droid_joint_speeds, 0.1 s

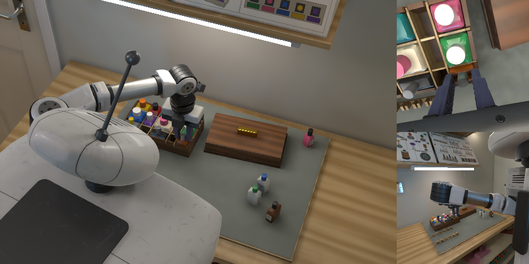R joints -75 105 93 111 76 82 -43, 679 156 81, 0 0 -100, 15 -99 0, 26. Torso joints 621. Base. Camera -230 -414 1303, 58 33 -75, 51 -86 1

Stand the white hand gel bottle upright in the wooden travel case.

[0.00, 0.09, -0.14, -0.02, -0.14, 0.10, 0.04, 0.76, 0.000, 0.000, 0.000, 0.00]
